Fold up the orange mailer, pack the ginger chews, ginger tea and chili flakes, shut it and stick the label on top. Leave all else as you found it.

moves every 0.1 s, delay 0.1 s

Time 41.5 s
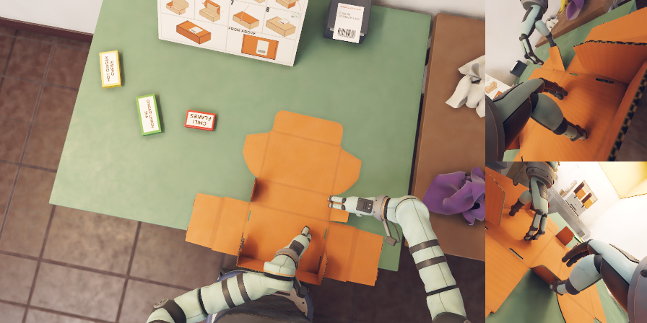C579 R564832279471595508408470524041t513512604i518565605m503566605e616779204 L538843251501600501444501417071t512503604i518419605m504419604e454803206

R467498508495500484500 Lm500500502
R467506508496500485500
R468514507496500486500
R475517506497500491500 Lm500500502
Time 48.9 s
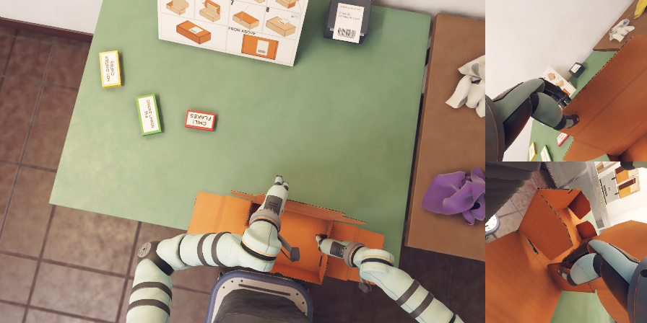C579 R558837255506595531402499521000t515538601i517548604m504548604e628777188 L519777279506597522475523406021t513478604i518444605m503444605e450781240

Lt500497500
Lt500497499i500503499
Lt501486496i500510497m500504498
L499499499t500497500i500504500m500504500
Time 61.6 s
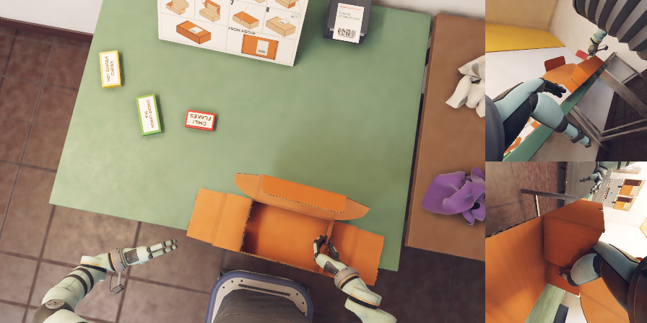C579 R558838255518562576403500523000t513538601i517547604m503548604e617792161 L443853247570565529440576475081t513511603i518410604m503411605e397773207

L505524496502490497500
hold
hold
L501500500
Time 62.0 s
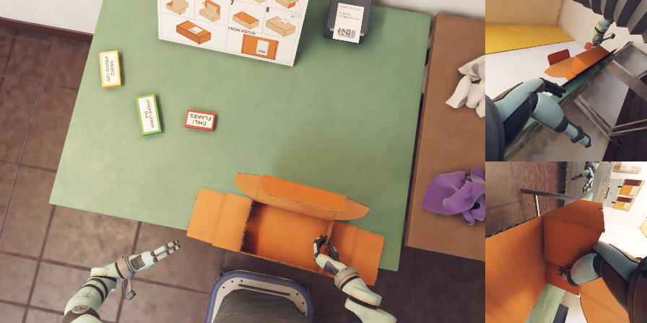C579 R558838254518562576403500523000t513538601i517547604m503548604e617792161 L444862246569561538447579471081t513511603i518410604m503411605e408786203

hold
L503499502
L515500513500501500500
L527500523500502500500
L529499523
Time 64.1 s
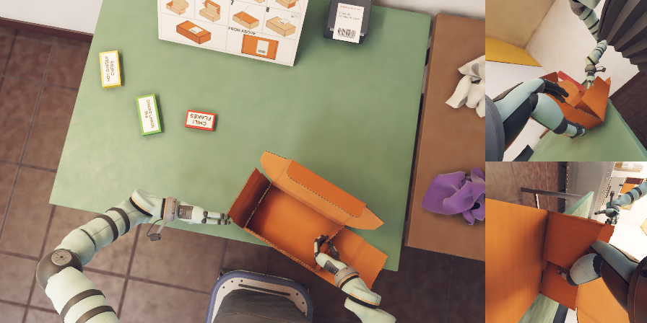C579 R558837255519562576403500524000t515538601i516548604m504545603e616793161 L483822267570571492430571509058t513497605i518425606m505428605e406756236

L541498495500507501500t500482499i500510500m499504500
L535507495501503503500t500501500i499500500m500497501
R499504498502498500500 L526515497502501506500m500493501
R499503497504498500500 L519517500503500512500i498492499m500490502
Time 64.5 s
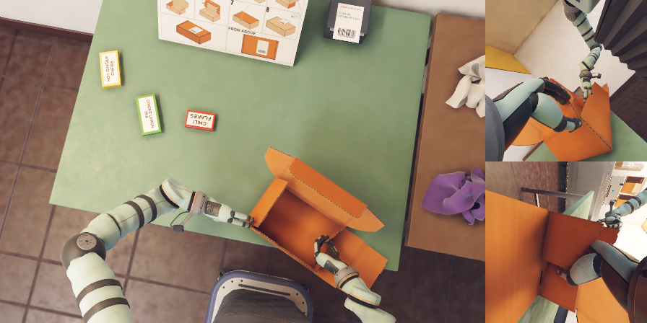C579 R558837255519563576403500525000t516537601i517548605m504545603e616793161 L499822266567572483430570518040t513486605i519433606m503434604e417758244

R498502497505499499500 L515515502504499516500t500502500i497495499m500492502
R498501497506499499500 L511513504505499518500i497493499m500496501
R497500497506498499500 L508511504505499519500i498497500m500502500
L507510504505499519500t500498500i499502500m500501500
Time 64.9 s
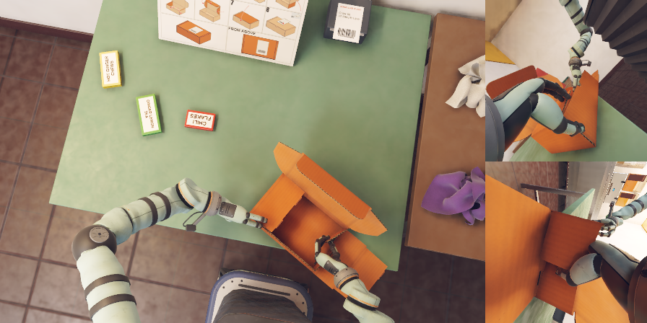C579 R559837255522560577404500527000t517536602i517548605m504544603e614794158 L505829267551585487418553522053t513494605i519432605m503423605e422755248

R497501498505497500500 L507515504505499519500t500494500i498507501m500504500
L508521506506499521500t500493500i498508501
R502501502500500500500 L502500503500500500500t500493499m499504500
R502501503 L501502503498500496500t500497500i497506502
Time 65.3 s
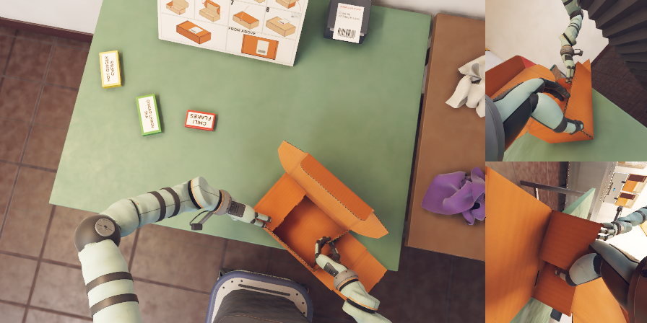C579 R559836254522558578404501527000t519534603i517546604m504543602e613794158 L506828268531595492408532524049t513489605i521431603m504424604e428744255

L502504504500499502500t500503500i498499501
L500503501t500507500i499492500m500502500
R499501499502498500500 Lt500507500i499491501
Li498491500
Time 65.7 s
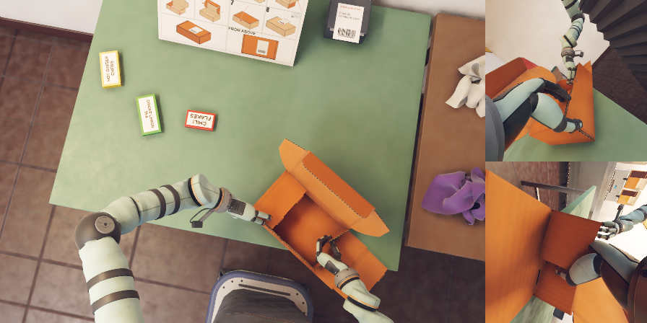C579 R560837255524560576404501529000t518536602i517547604m504543602e613795158 L506827269535593490410536524048t513490605i519435605m503425605e426746254

Li498490500m501504501
R498501500 Li498489500
L501503499500499501500t500498500i498496500
L500502496500497501500t500497500i499498500m500505500
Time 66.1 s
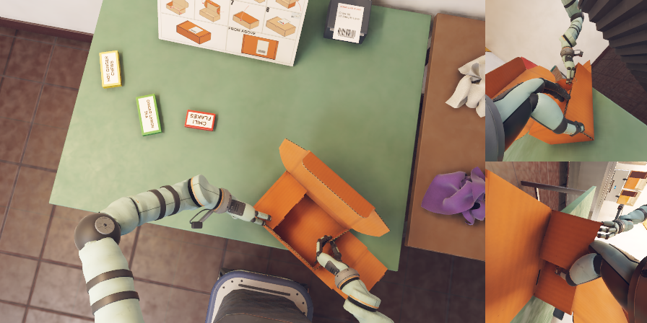C579 R560837255523560576404501528000t518536602i517547604m504543602e613794158 L506828269535593490410536524052t513493605i519432605m503424605e426746254

R498501500502497500500 L498502491500494501500
R499501500502496500500t499524487i499481490 L495502482500490501500i499498500
R499501499501496500500 L492502475500487501500m500505500
R499501499501495500500 L492502469500484501500i500499500m501500500
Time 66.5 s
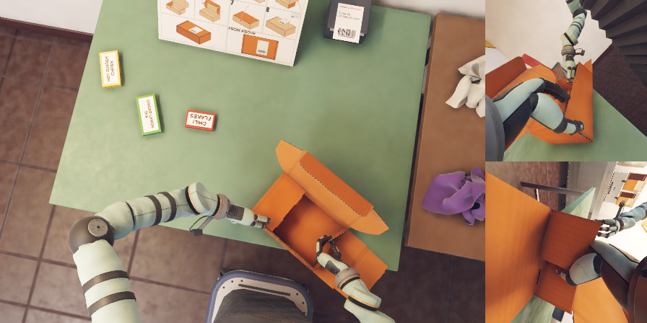C579 R560837255522560577404501527000t518536602i517547604m504544602e614794159 L505828265535593493408536516049t513491605i518433605m503426605e421746251

R500501499502495499500t499522488m500495497 L493502465500483500500t500495500i500503500m501501500
R501501499502495499500 L496501463500482500500t500491499i500506500m501502500
R501501500501496500500 L498500464500482500500t500501500i500499500
R501502500501496500500 L499500467500484500500m500505500
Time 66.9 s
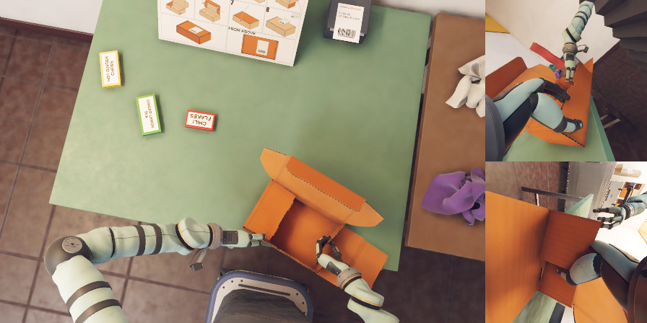C579 R559836255517560579402501520000t518537601i518547604m505544603e618791161 L503828252536593503407536493044t513487605i518434605m503427605e408753240

L500500473500487500500m500505500
R501502501501498499500 L501500481500491501500m500505500
L501501488500495500500m500505500
R501502501501499500500 L501501494500498500500
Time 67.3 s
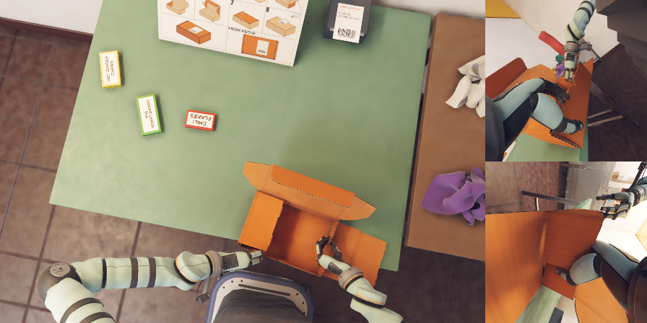C579 R559836255513560579401501516000t517536602i518546604m505545603e621789164 L503828241534594510410535475047t513490605i518431605m503429606e402763227

Rt502523487i498483491m499493496 Lm500505499
hold
R501502501 Lm501504499
L499497499t500504500i500496500m501500500
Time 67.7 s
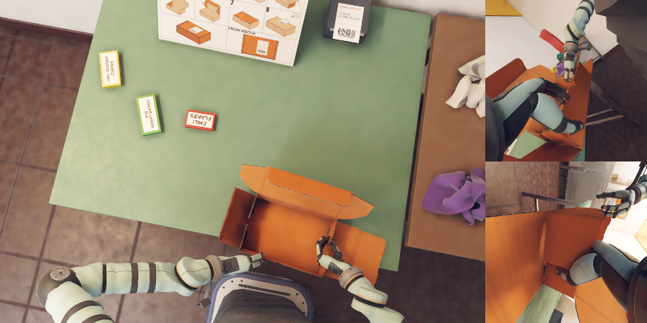C579 R559836255512560579401500515000t517536602i518546604m503545603e622788164 L504828240534593511410536473047t513490605i518431605m503431605e402765225

L499491498t500507500i500493500m501496500
L493486499500501499500m501495500
L475488503500505496500i500497500m500495500
L459493507500509494500
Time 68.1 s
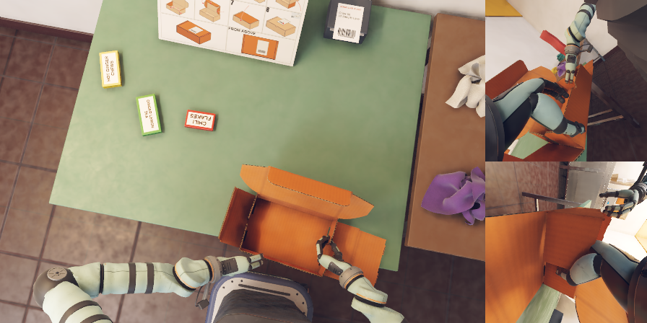C579 R559836255512560579401500515000t517536602i518546604m503545603e622788164 L502825239534593510410536474057t513496605i518425605m504428605e400762225

L452496509500511493500m500498500
L451497511500512493500m500499500
L452499515499512493500
Rt503523487m501492496 L455501520499511493500
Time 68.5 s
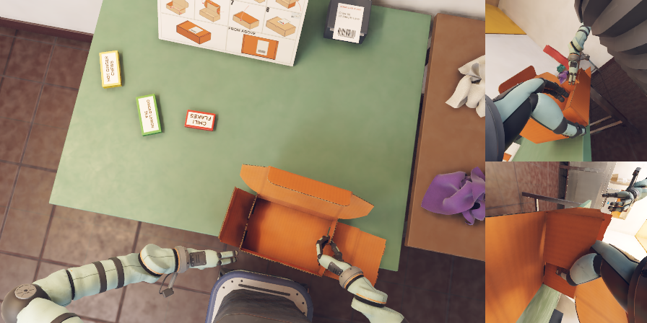C579 R559836255512560579401500515000t517536602i518546604m503545602e622788164 L483823242545589505411545487060t513497605i518424605m504425605e390750216

L462502527500511493500
L474502534500511493500
L494502540499511493500
L511503544499511493500
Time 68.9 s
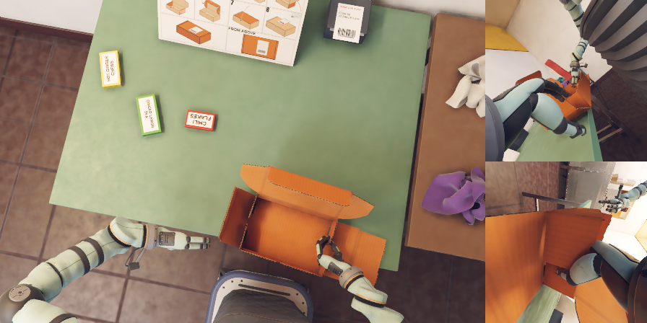C579 R559836255512560579401501515000t517536602i518546604m503545603e622788164 L467823253554584496416554502060t513497605i518424605m504425605e390749218

L520502546500510494500
L522502546500510494500
L522502546500510494500
L520501540500509495500
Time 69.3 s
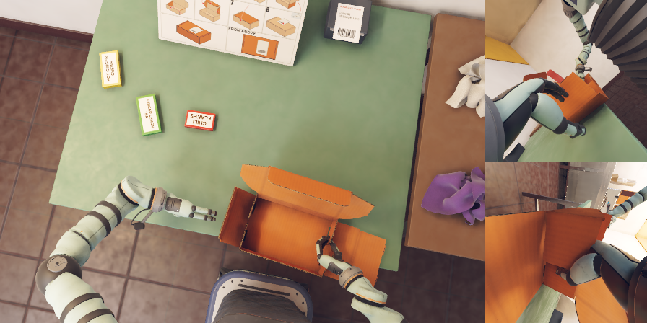C579 R559836255512560579401501515000t517536602i518546604m503545603e622788164 L473825272562577486424563515060t513497605i518424605m504425605e406760234

Rt504523487m501492495 L512500522
L505499506501501500500
hold
hold
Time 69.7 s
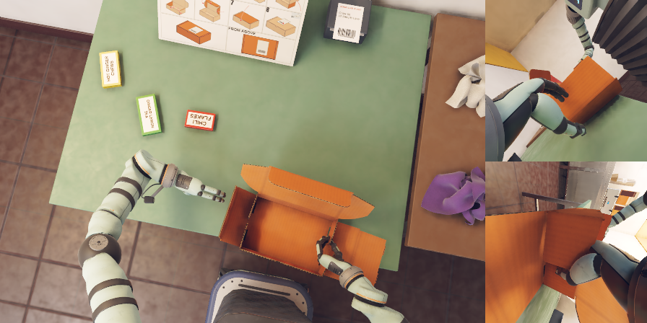C579 R559836255512560579401500515000t518536602i518546604m505545602e622788164 L478825283564574480429567521060t513497605i518424605m504425605e422765243

hold
hold
L502499500
hold
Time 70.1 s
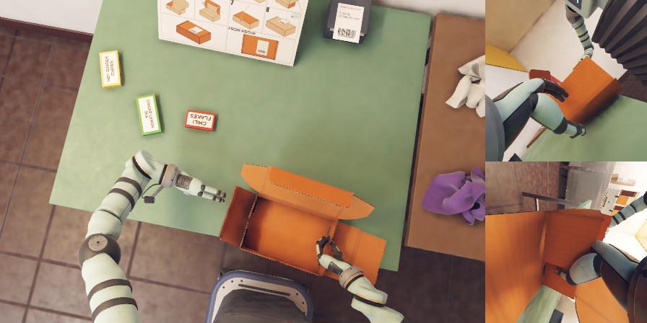C579 R559836255513560579401501515000t518536602i518546604m505545602e622788164 L478825283564574481429567521060t513497605i518424605m504425605e422765243

L501499499
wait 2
R501502500503500499500 L508499498500501500500
R501502500505500499500 L517499497t500499500i500501500m500501500
R501503499506500499500 L527494493t500497500i500503500
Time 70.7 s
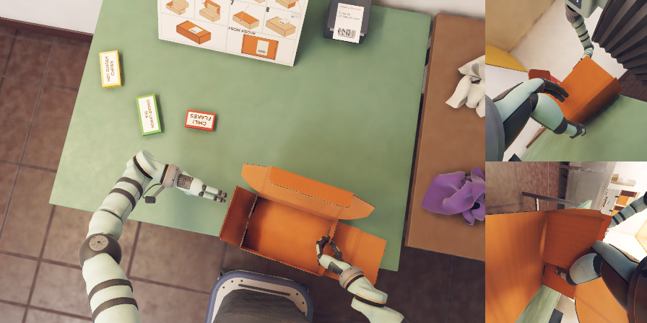C579 R559836255513559580401501515000t518536602i518546604m505545602e622789164 L479825283564574481429567521060t513497605i518424605m504425605e423765244

R501504499506500499500 L535490488t500499500i500502500m500502500
Rt504523487i499484492 L539492486t500497500i500503500
Rt499524486m499496498 L540498487t500499500i500499500
L539504488501500501500i500499500
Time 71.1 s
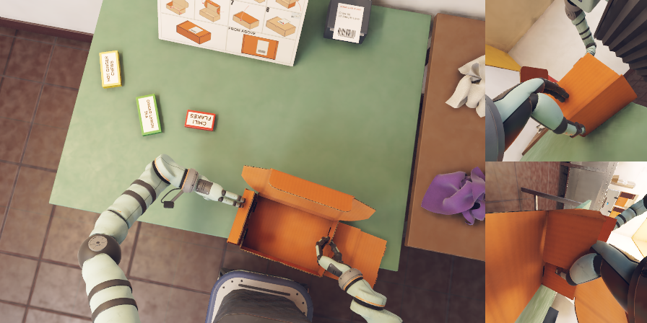C579 R559836255513555582401501515000t518536602i517546604m505545602e620790162 L493823279564575480429567522056t513496605i518427605m504426605e422765243

L534507489501500503500i500499500
L520505493
L507501497501500501500m500499500
hold
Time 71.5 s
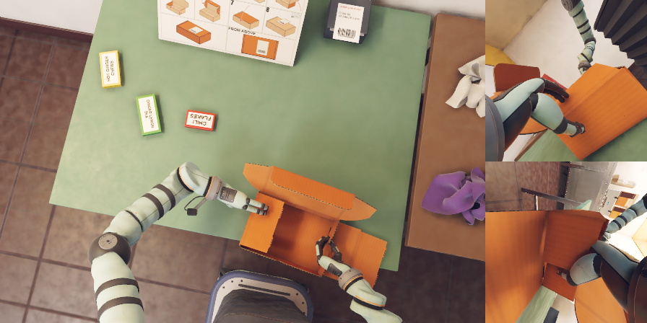C579 R559836255513556582401500515000t516537602i514546604m504546603e620790162 L507826275562576481427565522056t513495605i518426605m504427605e427768244

hold
hold
hold
R502503501501500500500 Lm499500501
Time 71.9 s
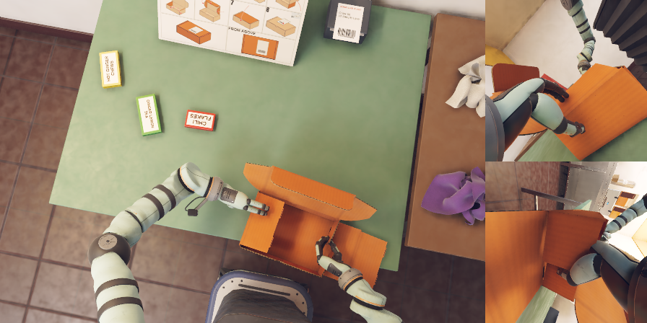C579 R559836255513556582401501515000t515537601i514546604m504546603e620790162 L507826275562576481427564523056t513495605i518426605m504426605e427768244

R502503501498500500500 L502500500500500501500
R502503501497500500500 L505505500502502506500
R501502501497500500500 L508509500504503511500t500499500i500502500m500502500
R501501500499500500500 L508510499505502515500t500496500i500504500
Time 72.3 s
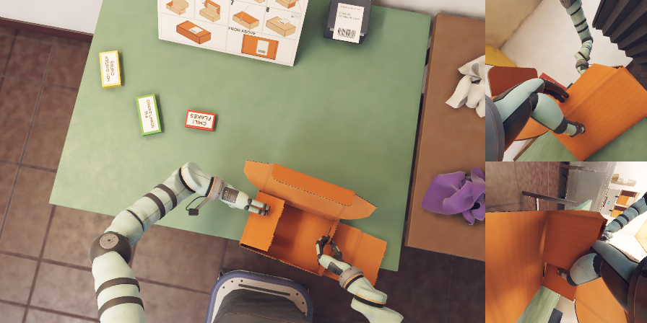C579 R559836255513560579401501515000t515537602i514546604m504546603e622789164 L507827275559579481425561524056t513495605i518426605m503426606e428767245

L507510498506501517500t500492500i500506500m501503499
L504509498506500517500t500494500i500504500
L503508498506500518500t500494500i500505500m500504500
L503509498507500518500t500495499i500505500m500504500
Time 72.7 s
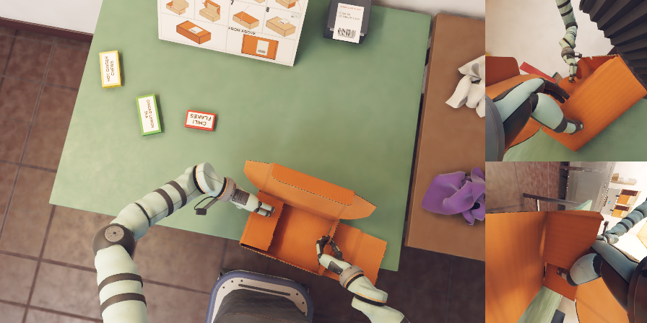C579 R559837255513561578401501515000t515537601i514546604m504546603e622788165 L509832275538592487413540529047t513489605i518431605m503428605e430762249

L503510499507500517500t500495499i500505500m500504500
L502509500507500517500t500495499i500506500m500504500
L501507501508500516500t500495500
L500505501512500509500t500495500i500505500m500503500
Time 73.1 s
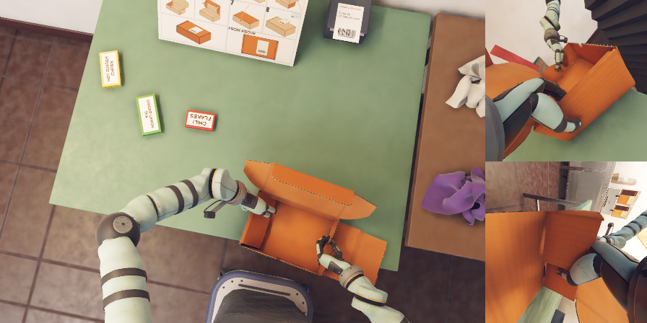C579 R559837255513561578401501515000t515537601i514546604m504546603e622788165 L509837275513599496406513532040t513486604i518434605m503433605e435753255

L499504501515499502500t500495500i500505500m500503500
L498503500516499498500t500493499i500506499m500504499
L497502500516500496500t500493499i500507499m500504500
L497501499514501495500t500492499i499508499m500504500
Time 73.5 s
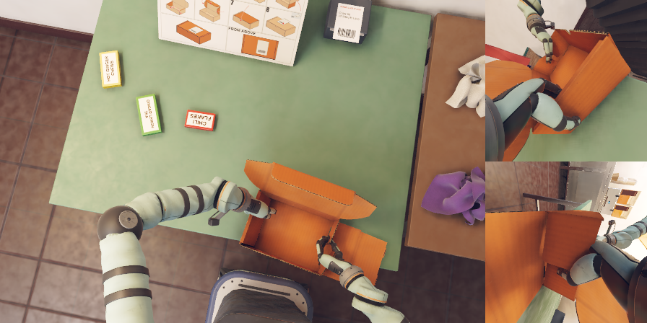C579 R559837255513561578401501515000t515537601i514546604m504546603e622788165 L509839276506598517405500532031t513481604i518438605m503437605e436747257

L498500498513501495500t500492499i499508499m500504500
L498499498512500495500t501492498i499509498m500504499
L498499498510500496500t501490498i500510498m500504499
L498497500506500498500t501489497i500511497m500504499
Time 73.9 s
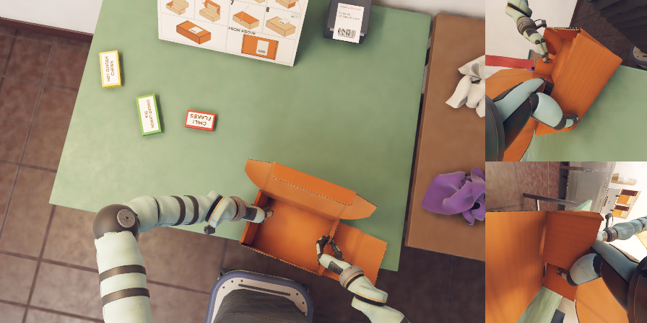C579 R559837255513561578401501515000t515537601i514546604m504546603e622788165 L508839277513592536405500532023t513477604i517441605m503441605e435743258

L497495502t501488497i500512497m500504499
L497495502t501487496i499513496m500505499
L498495501i499514496
L498495501t502486496i499515496
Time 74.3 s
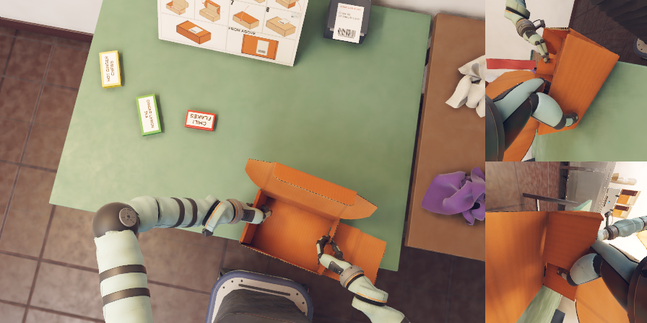C579 R560837255513561578401501515000t515537601i514546604m504546603e622788165 L507838277514590541405500533020t513475603i518442605m503443604e435741258

L498495500t502485496m500506499
L499496500t502484495i500516495m500506498
hold
L499503500t503483494i499517495m501507498
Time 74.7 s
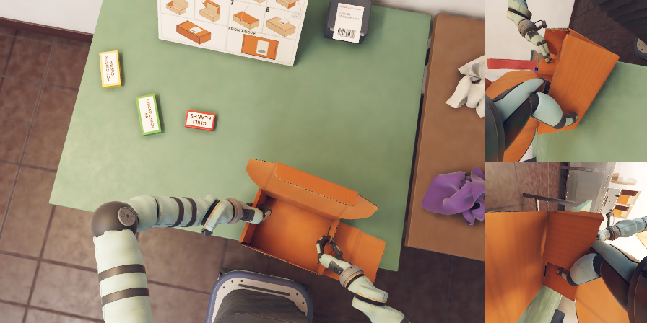C579 R560837255513561578401501515000t515537602i514546604m504546603e622788165 L507837277514590541405500532019t513475604i518442605m503443605e435739259

L499508500t503482493i499517494m501507497
L499511500t503480492i499518494
L499512500
L498513500t503477491i499518494m500506498
